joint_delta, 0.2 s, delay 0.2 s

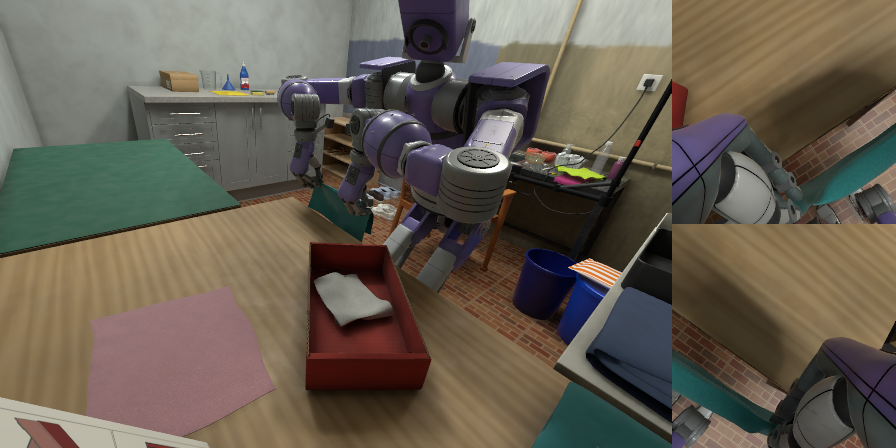R joints 108 67 -87 139 82 -86 67, 296 -182 74, -62 -1 -79, 78 9 -62, 0, tips 14 36 125, 19 50 125, 3 50 126, -13 47 122. L joints 104 30 -84 134 78 -95 106, 281 8 73, -61 -8 -79, -79 -2 62, 0, tips 15 -37 125, 23 -50 125, 4 -52 126, -12 -47 122. Torso joints 374. Base. Camera 793 562 406, -55 -70 -46, -81 58 8

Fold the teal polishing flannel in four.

R485477498441478519465500t503522492i500487495m501494497r500501500 L500506484447475525444500t502479493i497511496m501506497r500499500 B500500500
